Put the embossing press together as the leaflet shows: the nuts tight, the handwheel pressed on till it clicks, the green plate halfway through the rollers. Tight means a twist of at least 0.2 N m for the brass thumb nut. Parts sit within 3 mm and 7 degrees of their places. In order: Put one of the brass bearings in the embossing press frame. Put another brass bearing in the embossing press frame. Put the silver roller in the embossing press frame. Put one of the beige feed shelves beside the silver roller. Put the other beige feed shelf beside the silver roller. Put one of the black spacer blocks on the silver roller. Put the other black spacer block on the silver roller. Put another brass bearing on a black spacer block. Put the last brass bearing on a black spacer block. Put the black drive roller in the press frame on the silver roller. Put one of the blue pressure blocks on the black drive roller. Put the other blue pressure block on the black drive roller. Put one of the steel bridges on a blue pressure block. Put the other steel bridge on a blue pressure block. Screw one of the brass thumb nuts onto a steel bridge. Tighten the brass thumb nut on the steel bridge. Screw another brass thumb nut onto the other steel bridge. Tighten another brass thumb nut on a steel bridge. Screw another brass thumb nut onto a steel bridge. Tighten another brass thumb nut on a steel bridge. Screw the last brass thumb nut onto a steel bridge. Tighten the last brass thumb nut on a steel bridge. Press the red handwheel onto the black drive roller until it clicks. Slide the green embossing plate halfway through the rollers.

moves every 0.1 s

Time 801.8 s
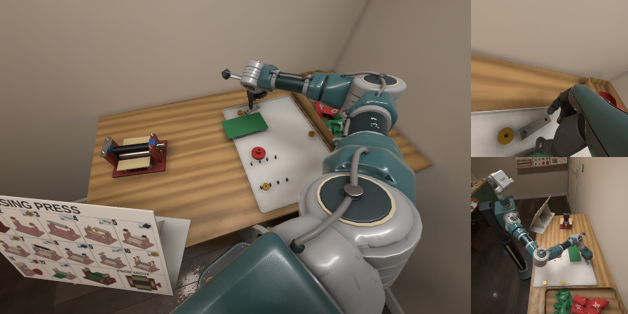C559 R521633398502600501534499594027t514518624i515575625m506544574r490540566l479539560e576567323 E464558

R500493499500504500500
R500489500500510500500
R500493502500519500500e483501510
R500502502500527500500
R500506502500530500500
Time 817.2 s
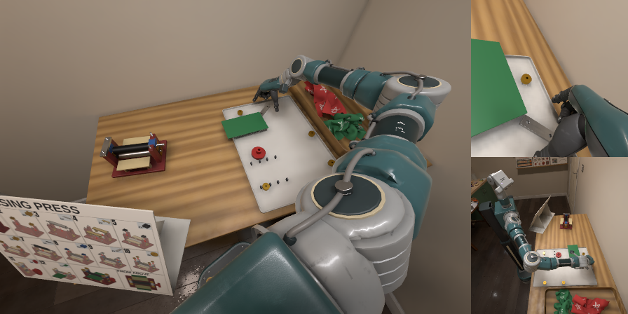C559 R535635397500600500418500557071t515488623i515604624m507544574r490540566l479539560e587562314 E464558

R501502501500499499500t500508501i500492501
R503504503t500511501i500488501
R502503502t500513501i500490500
Ri500495498
Ri500494490
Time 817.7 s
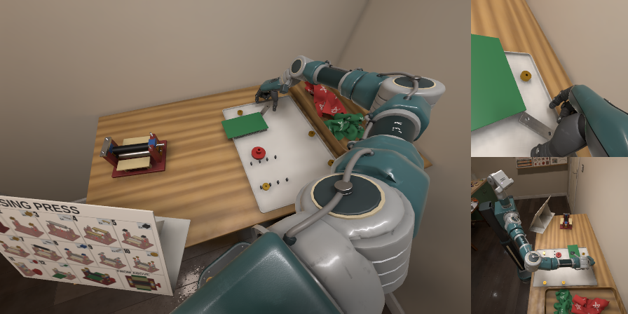C559 R535636398501600500417501556048t516503626i515589625m507544574r490540566l479539560e586563315 E464558

Rt499501497i500489482
R500499499t500505493i501490484
Rt500510485i501490491
Rt501511484i501494498
Rt501511489
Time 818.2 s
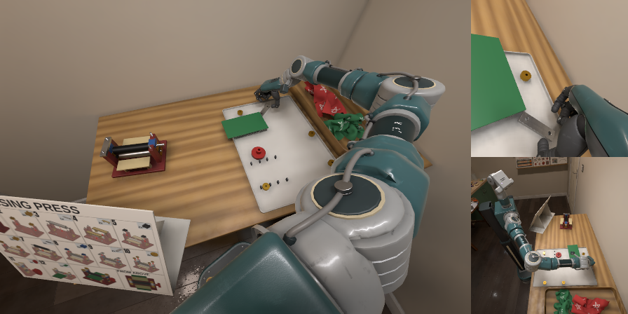C559 R536636398501600500417501556028t516515609i517573608m507544574r490540566l479539560e586563315 E464558

Rt501510495i500497500
R499502499500500499500t499500500i500497499r500500499l500500499
R499506499t500501499i500498500r499500500
R499510499t500502499r499500500
R500511498t501504499
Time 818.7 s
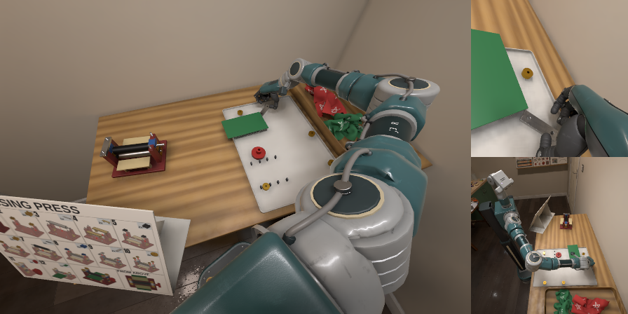C559 R535640399501600500417501556020t516522606i517570608m507544574r490540566l479539559e585564315 E464558

R500514498t500501500i500498500
R500517498t500503499i501495499m500500498r501500499l500500499
R499516499t500501500i500499500m499500500r501500500l501500500
R499512499i500502500l500500501
R500506499m500500501r500500501l500500501
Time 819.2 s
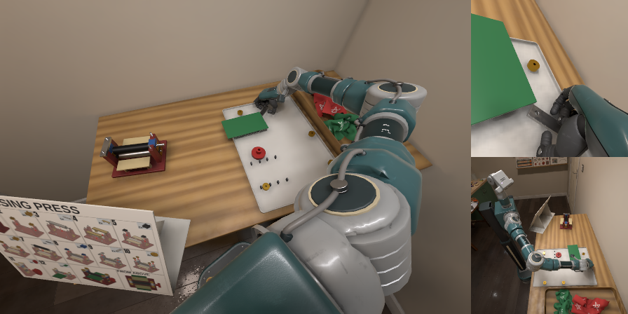C559 R536647399501600500417501556017t517524606i517568607m506544574r490540566l479539560e584567316 E464558

hold
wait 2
Rt501505500i500496501
hold
Ri500496501
Rt500502500i500496501
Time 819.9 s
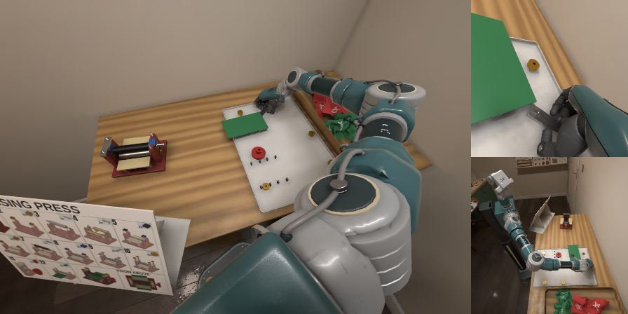C559 R536647399501600500417501556011t517528606i517565607m506544574r490540566l478539560e583568317 E464558

Ri500496500
Rt500502500i500495500
Rt500503500i500495500
Rt500499500i500499500
Rt500502499i500498499m500500499r500500499l500500499
Rt501506497i501495497m500500497r500500497l501500497
Rt501508497i501494497
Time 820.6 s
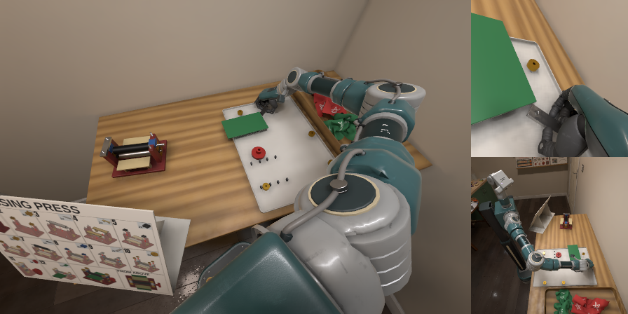C559 R536647399501600500417501556007t517530606i518562607m506544573r490540565l479539559e583568317 E464558

Rt501508497i502492497m500500497r500500497l501501497
Ri501492497m500500497r500500497l501501497
Rm500500497r500500497
Rt500507497m500500497r500500497l500500498
hold
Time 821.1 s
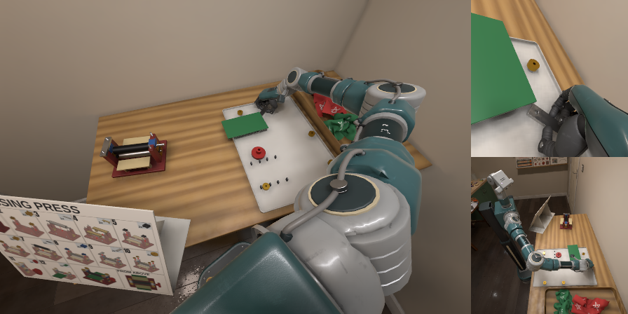C559 R536647399501600500417501556007t518531606i518562607m507544568r491540560l479540554e583568317 E464558

Rm500500497r500501497l500500498
R499490498
R499472497m500500497l500501498
R488459492500498500500m500501498r499501499
R473458482500495500500e506485498
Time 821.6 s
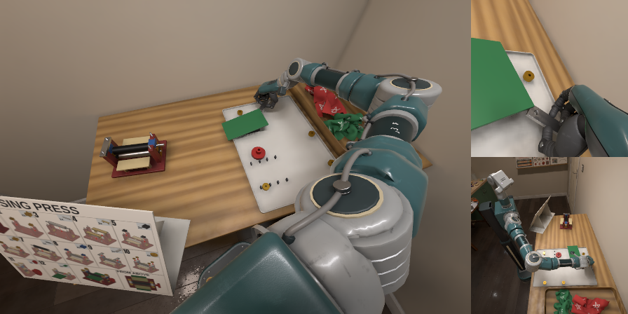C559 R532636397501600500416501554007t518531607i518562608m507544564r490541557l479541552e586564315 E464558

R457468474500492500500e502489500
R448479470500490500500m500501499r500501499l500501499
R443488467500489500500
R443490466500489500500
R443489465500488501500
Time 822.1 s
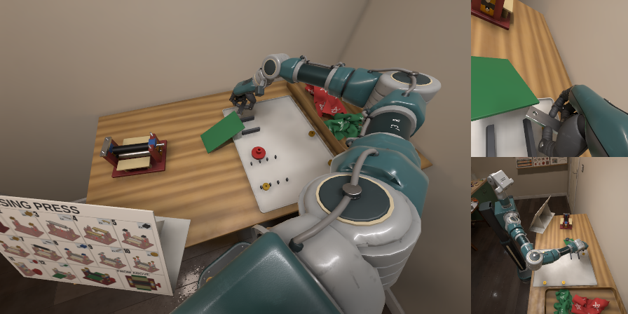C559 R505627382502600500408501538008t518531607i518562608m507546563r490542556l478542551e584562317 E464558

R443489466500488501500
R443489466499487501500e478506515
R443489466499487501500
R444489466500487500500
R444490466500487500500
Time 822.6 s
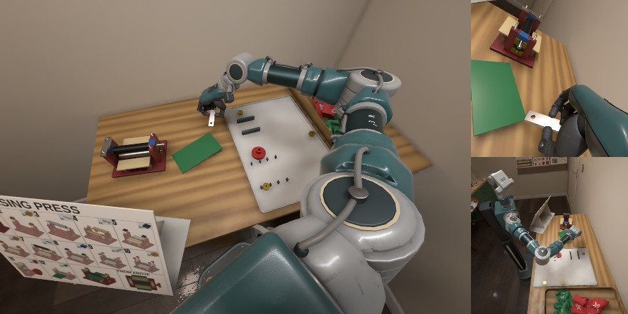C559 R476622365501600500401501516008t518531607i518562608m507546563r490542556l478542551e573565325 E464558

R443489466500487501500
R443490466500487501500e460506516
R443489466500488501500e457504515
R444489467500489501500e455504513
R445491467500490501500e452504511
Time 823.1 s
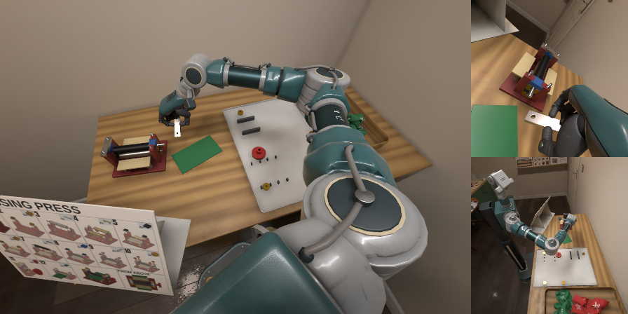C559 R446618349500600500400500494008t518531607i518562608m507546563r490542556l478542551e552569333 E464558

R446491467500491500500
R452496471500492500500
R462504477500494501500
R477507486
R491503493
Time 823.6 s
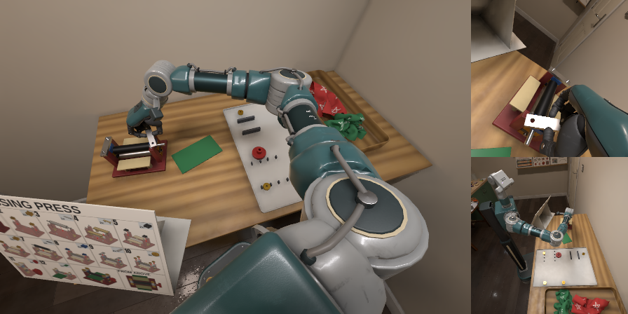C559 R427618339500600499401500483009t515530607i518562608m507546563r490542556l478542551e532571335 E464558

hold
hold
hold
R499497497
R499493497
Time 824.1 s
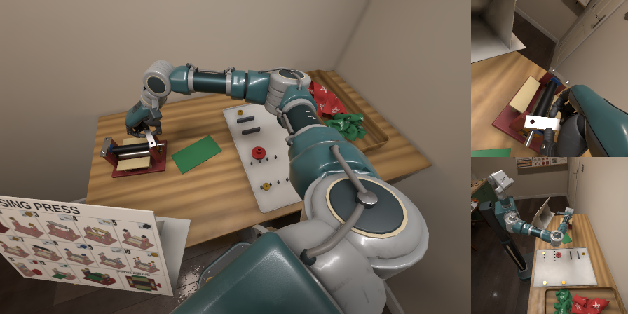C559 R427617338499600499401499483009t515530608i518562608m507546563r490542556l478542551e531571335 E464558

R499490497
R499488498
R499491499
hold
hold
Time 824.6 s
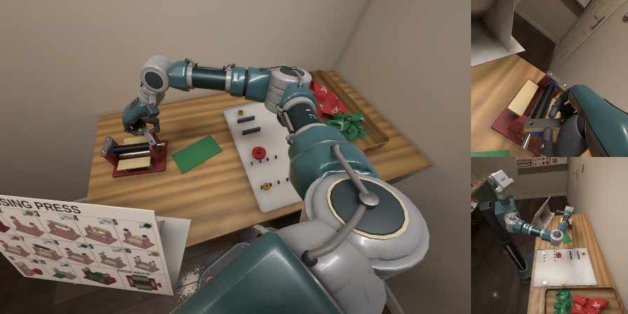C559 R427614338499600500401499483009t516530607i518562609m507546563r490542556l478542551e531570335 E464558

R506497500
R514495502
R521495507
R523496513t502509496i502491495r500501500
R520499520e514495500
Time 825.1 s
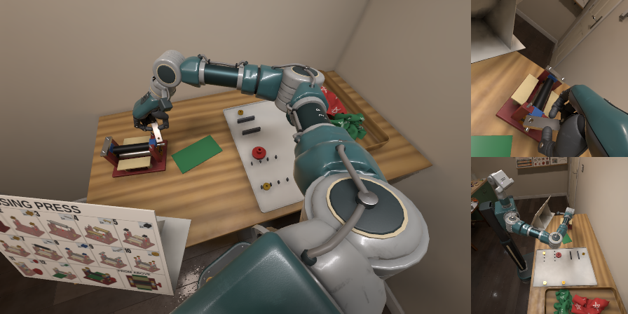C559 R435613342499600499401499484008t518530607i518561608m507546563r490543556l478542551e538569335 E464558

R515501526e509496500
R512502529
R512503529
R513505529501500499500
R513507529
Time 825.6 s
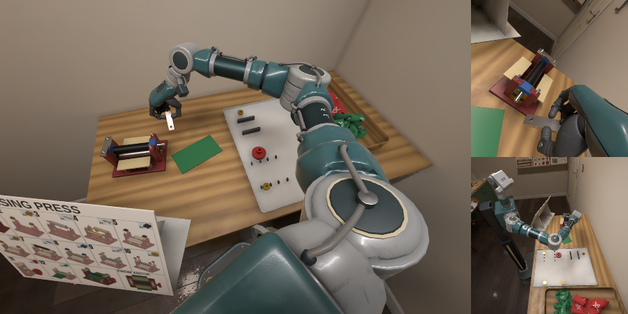C559 R442615358500600500401500484008t519530608i518561608m507546563r490543556l478542551e541569335 E464558

R512513526
R510519521
R508525515
R506529511
R505530508
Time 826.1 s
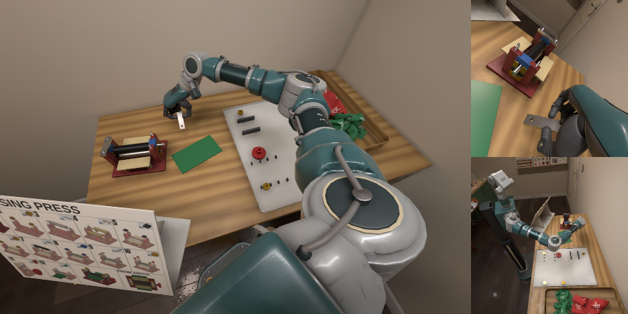C559 R447627367500600500401500484008t519530608i518561608m507546563r490543556l478542551e541573334 E464558

R504529506t499509495i501492496
R503525504e495509498
R503519502e496505499
R501510501
hold
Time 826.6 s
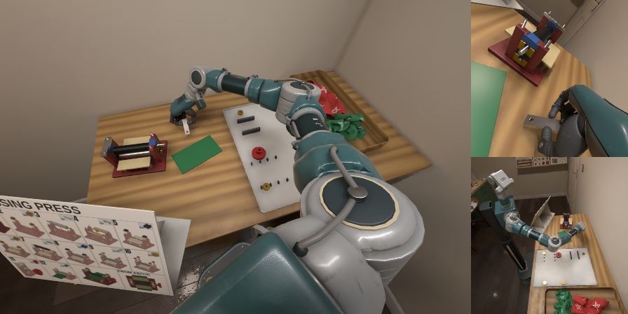C559 R448638369500600500401500484008t518530607i518561608m507546563r490543556l478542551e540578333 E464558

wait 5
R500498499
hold
hold
hold
R500504499
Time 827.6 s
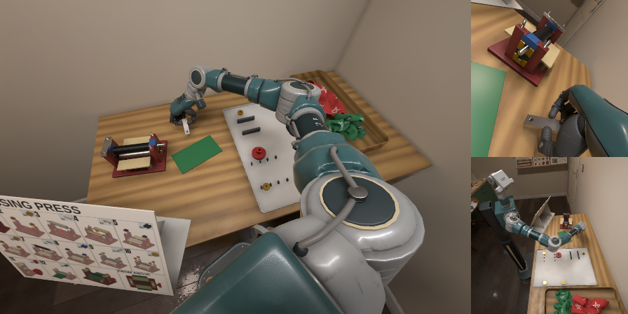C559 R448637370500600500401500484008t518530607i518561608m507546563r490543556l478542551e540578333 E464558

R500508499
R500510499
R500509499
R500509501
R499510503
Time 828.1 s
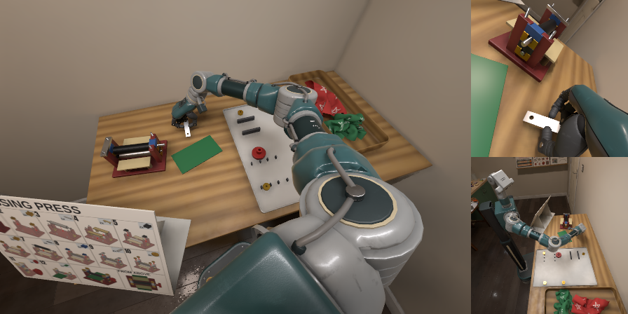C559 R448643371500600500401500484008t518530607i518561608m507546563r490543556l478542551e538580332 E464558

R499509503
R499509502
R499507501
R500507500
hold
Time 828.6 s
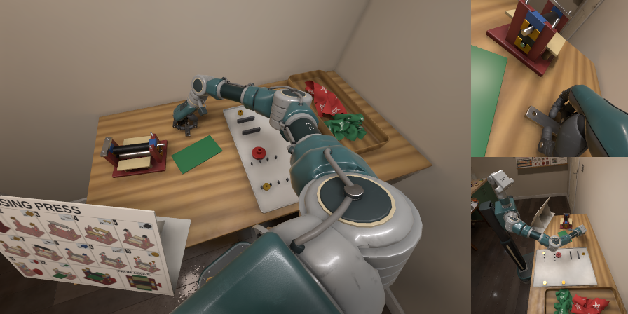C559 R448647372500600500401500484008t518531607i518561608m507546563r490543556l478542551e536582332 E464558

hold
R500501499500500500500
hold
Rt499506497i501493497
Rt500502499i501498499
Rt500499500i500501500
Rt500498500
Rt500497500i500502500
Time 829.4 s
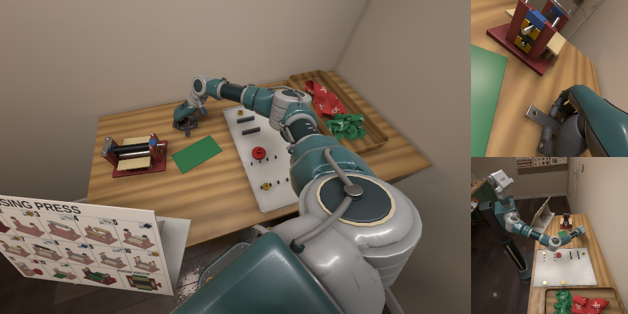C559 R448647372500600500401500484009t518530606i518562608m507546563r490543556l478542551e536582331 E464558

Rt500497500i500503500
Rt499495501i499507500m500499502r500499501l500499501
Rt499495500m500499505r500500503
Rt499497500m500500506r500499504l500499504
Rm500500506r500497504l501498505
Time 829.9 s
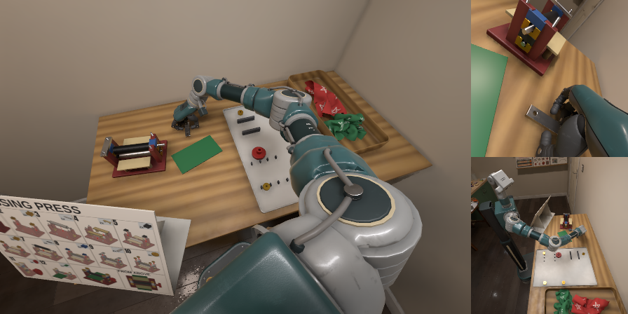C559 R448647372500600500401500484018t517524607i517570608m507545568r490542560l478540553e536583331 E464558

Rm500500505r500497504l501499506
Rm500499505r500498504l500500503
Rr500500502l500500503
Rr500500502
R500498499
R500495499r500500502
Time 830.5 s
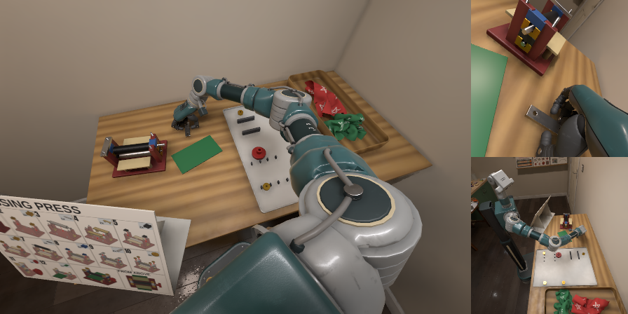C559 R448647372500600500401500484018t517524607i517570608m506544574r490539565l478539559e536582331 E464558

R500491498r500501501
R500487498r500501501
R500484498
R500483499
R500485499
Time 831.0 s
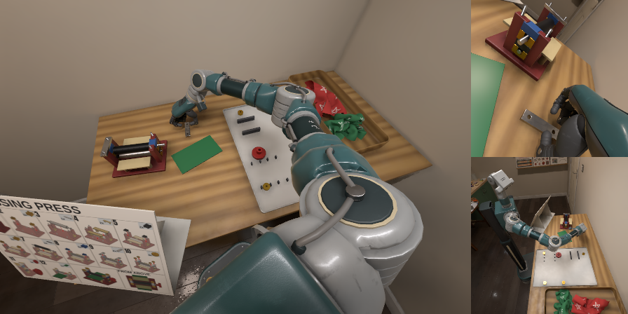C559 R448641372500600500401500484018t517524607i517570608m506544574r490540566l478539559e537580332 E464558

R500490498
hold
hold
hold
R500508498500499499500
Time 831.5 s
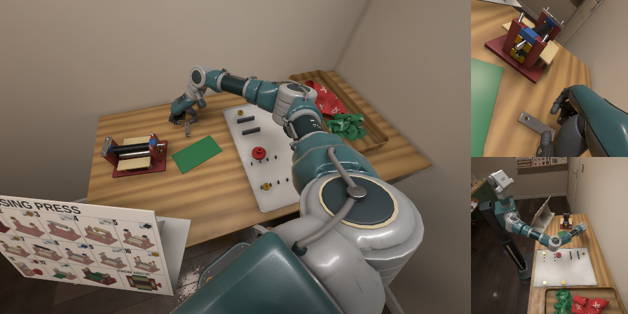C559 R448639372500600500401500484018t517524607i517570608m506544574r490540566l478539559e538579333 E464558

R500517498500498499500
R500521498
R500518499e494505499
R500513498e496503499
R500509499
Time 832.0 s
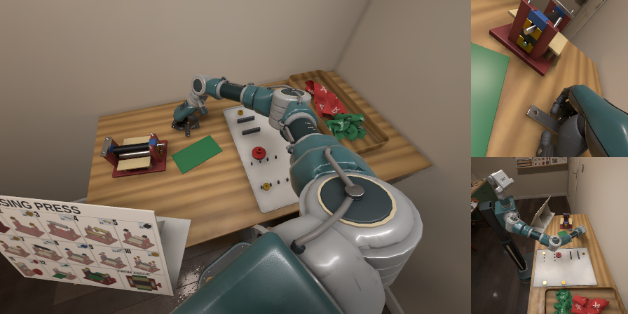C559 R448648372501600500402501482018t517524607i517570608m506544574r490540566l478539559e535582332 E464558

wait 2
Ri500501500
R500501498
Rt500503500i500498500
Rt500505500i500496501
hold
Ri501495500
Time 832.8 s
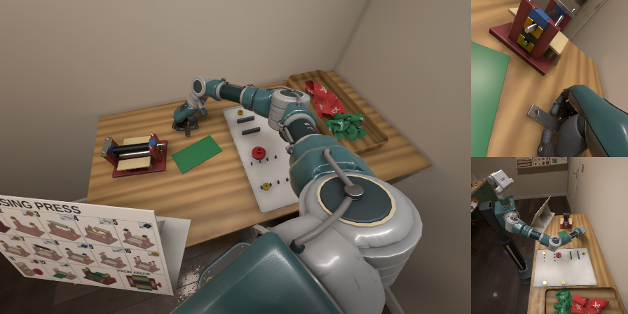C559 R448648372500600500402500482012t517528606i517567608m507544574r490540566l478539559e535583332 E464558

Ri501495500
Rt501502500i501495500
Ri500496500
Ri499500500
Rt500501499i500498499
Rt500504498i501495498m500500497r500500497l501500498
Rt500506497i501493497
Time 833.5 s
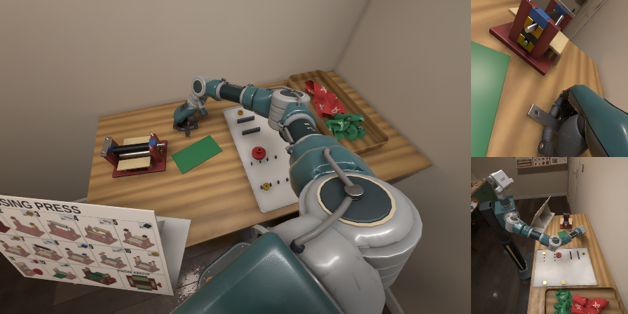C559 R448648372500600500402500482008t517530606i518562607m507544573r490540565l479539559e535583332 E464558

Rm500500497r500500497l501501497
Rt501507497i502492497m500500497r500500497
Rm500500497l500500498
Rm500500497r500500497l500500498
R500498498t500506497m500500497r500500497l500500498
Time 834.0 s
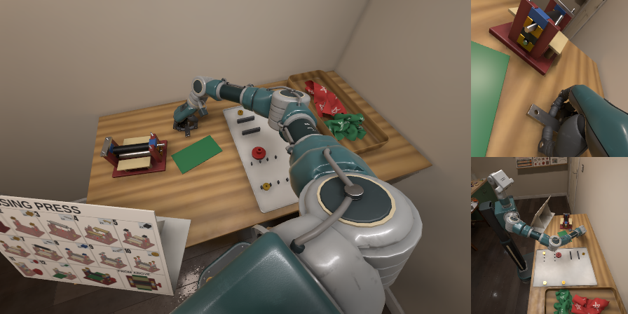C559 R448648372500600500402500482007t518531606i519562607m507544568r491540561l479540555e535583332 E464558

R500485498
R500467498m500500497r500501497l500501498
R497451494501500500500
R493446486
R484450473500501499500i500491496m500501498r499501499l500501498e502479506
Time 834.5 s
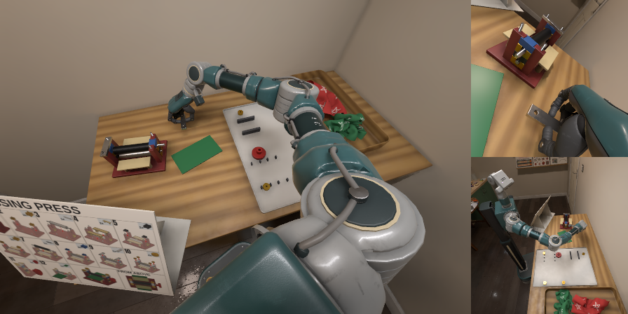C559 R447632369501600500402501482007t518531606i519562608m507544564r491541557l479541552e538576333 E464558

R477459463e498481505
R472468455
R471473452500501500500r500502499
R471479451
R472484454499501500500
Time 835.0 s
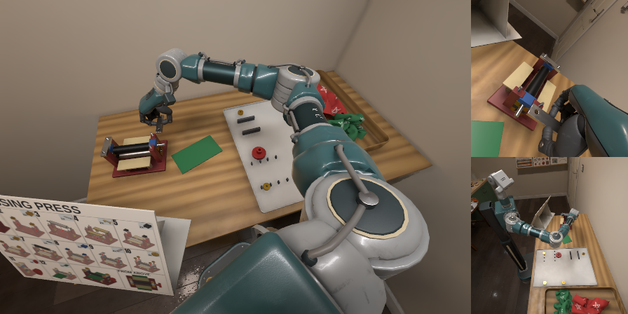C559 R433615348501600501401501484007t518531606i518562608m507545563r490543556l478542551e535569335 E464558

R479500464
R486513477
R494514489
hold
hold
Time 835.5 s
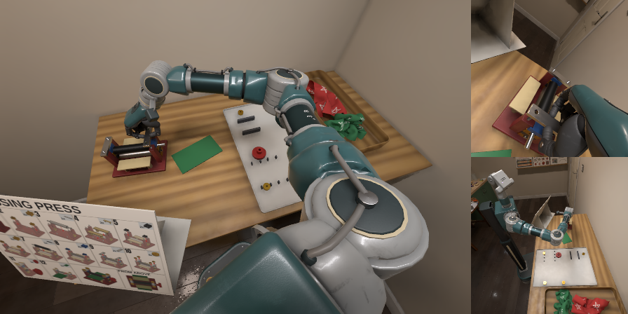C559 R426618338502600500401501484007t518531606i518562608m507545563r490543556l478542551e530571335 E464558

hold
R501501499501500501500e503499500
R501504500502500501500e504499500
R501505500
R500505499
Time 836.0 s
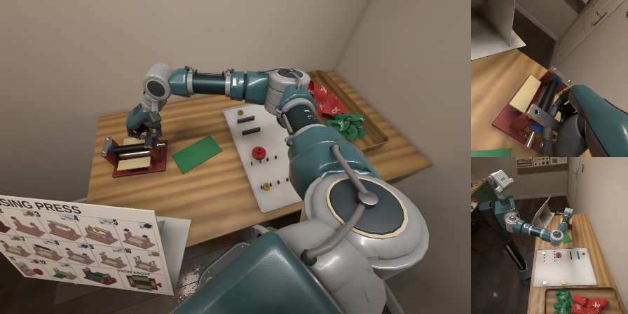C559 R427620338500600501401501484007t518531606i518562608m507545563r490543556l478542551e531571335 E464558

R500505499
R500504499
hold
R500500498
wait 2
R500503499
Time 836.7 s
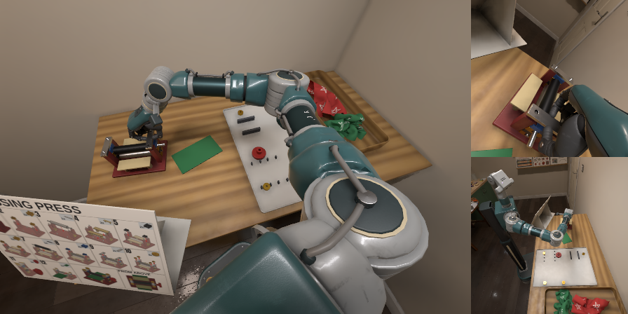C559 R427621338501600501401501484007t518531606i518562608m507545563r490543556l478542551e531572335 E464558

R500507499t499506497i502491495
R500508499
R500506498
hold
hold
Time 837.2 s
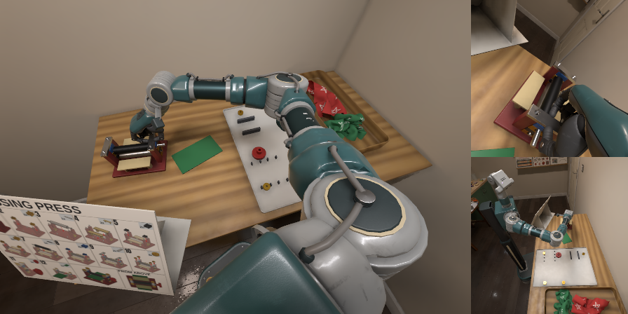C559 R427625338501600501401501484007t517531606i518562608m507545563r490543556l478542551e531573335 E464558

hold
Rt500503499i501495498
Rt501500500i500499500
Rt500499500i500501500
Rt500498500i500502500
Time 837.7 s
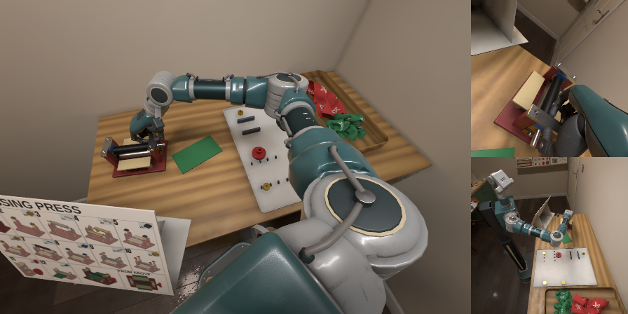C559 R427625338501600501401501484009t518530607i518563608m507545563r490543556l478542551e531573335 E464558

Rt500497500i500502500
Rt500497500i500503500
Rt499495500i499506499m500499504r500498504l500499503
Rm500499506
Rm500500506r500498507l501498506
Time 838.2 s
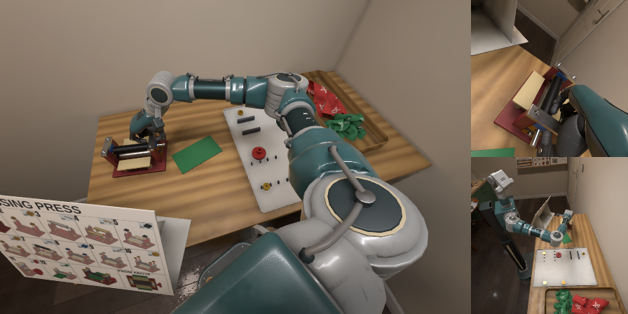C559 R427624338501600501401501484017t517524607i517569607m507544567r490541559l478541553e531573335 E464558

Rm500500506r500500504l500499503
Rm500500505r500500504
Rm500499504l500500502
R500490499r500500502
R500474499r500500502
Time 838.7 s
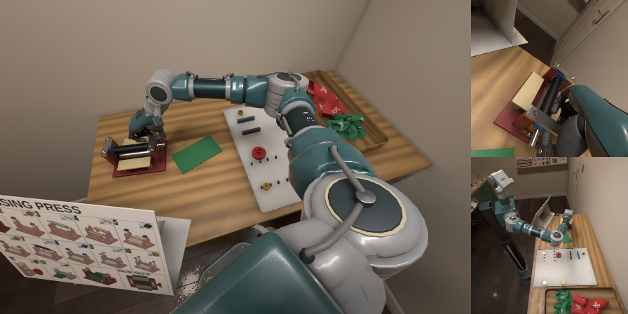C559 R427622338500600501401501484018t516524607i517570607m507543574r490541565l478540558e531573335 E464558

R500459499l501500502
R500453498r500499501
R500461498m500500501e499482503
R500480498e499489502
R500495499
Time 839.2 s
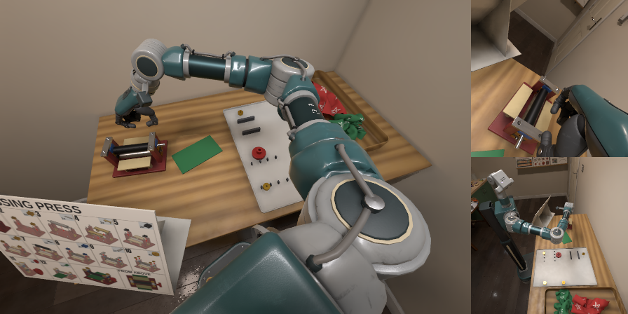C559 R427605338500600501401501484018t516524607i517570607m507543574r490540566l479540559e531564337 E464558

R500500499500500500500
hold
Rt501499501i499501503
Rt501494508i499508511m499501511
Rt501482516i501522517m498510532
Rt500471515i503530513m499538547
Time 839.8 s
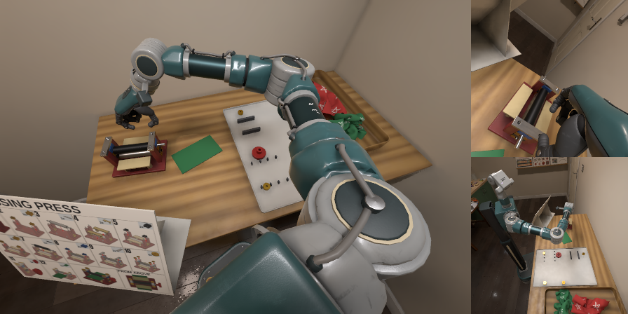C559 R427605338500600501401500484031t518517616i516581620m506544589r490540566l479540559e531564336 E464558

Rt501473508i505523505m501559537
Rt498482501i506509500m502546517
Ri505504499m501528502
Rm500511499
hold
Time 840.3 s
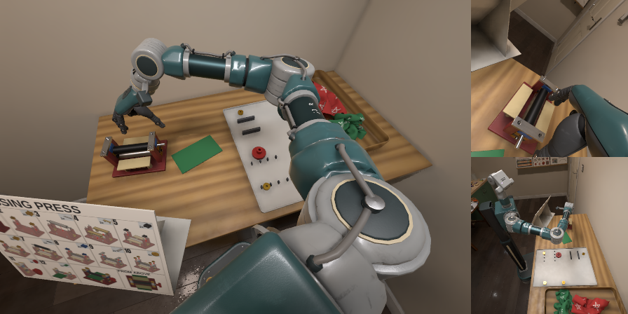C559 R427605338500600501401500484096t516489623i524605625m506604626r490540566l479540559e531564336 E464558

R507502504t499506501i500492501m500493500
R521505514500501500500t499512501i500489501m500488500
R537509525500502500500t499515501i500488500m500488500
R548512533500503500500t500512500i500489500m500488500
R552514536500503500500t500511500i500489500m500488500e543502493
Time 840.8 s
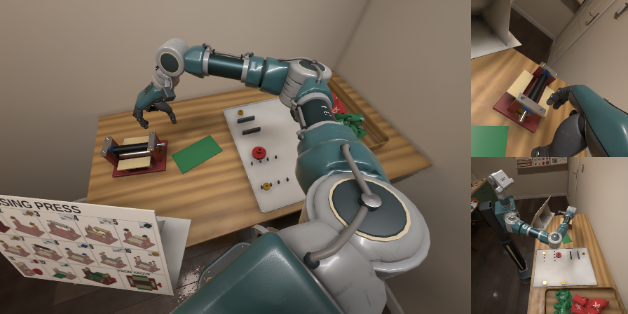C559 R440609348500600501401500487073t515504625i524591625m506592625r490540566l479540559e543566335 E464558

R553515537500504500500t500506500i500489500m500488500e542501491
R553514537500504500500t500505500i500496500m500495500e538500490
R553515536500504499500t500504500i500496500m500496500
R553514537500505499500t500504500
R553514537500505499500t500501500i500499500m500499500
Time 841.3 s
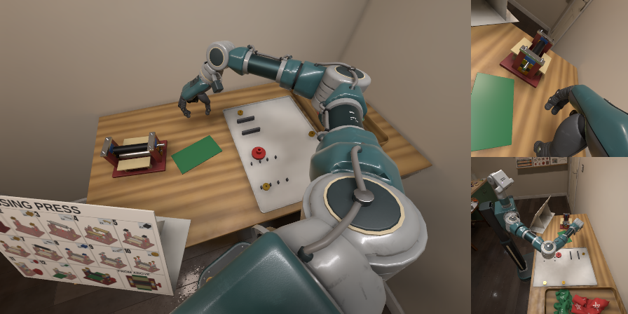C559 R468617367500600501400501494053t515512624i524580626m506580625r490540566l479540559e562567330 E464558

R554514537500504500500t500506499i500496499m500496499r500500499l500500499
R553514536500504500500t500501500i500499500m500499500r499500500l500499500
R553514537500504500500r500500501e512500494
R552515536500504499500r500500501l500500501e506500497
R545517531e501504498
